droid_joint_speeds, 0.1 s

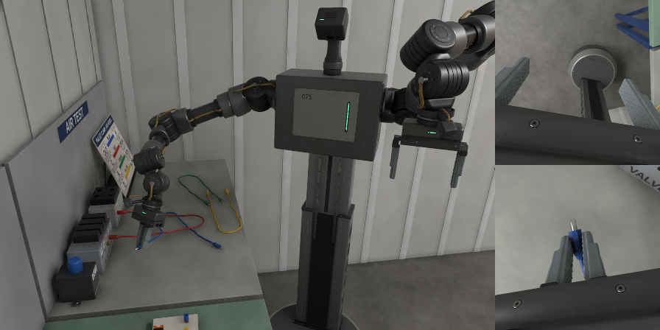R joints 44 64 -58 95 -58 -33 118, 534 -494 985, 40 -10 -91, -24 -97 0, 13. L joints 138 25 -134 87 -74 44 140, 555 304 1372, 0 0 -100, 0 -100 0, 110. Torso joints 927. Base. Camera 1400 246 1710, -85 -36 -38, -38 92 0

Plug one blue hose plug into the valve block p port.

[0.12, -0.25, 0.06, -0.45, -0.24, -0.20, 0.54, 1.00, -0.01, 0.00, -0.01, -0.01, 0.00, 0.00, -0.01, 0.00, 0.000, 0.000, 0.000, 0.00]
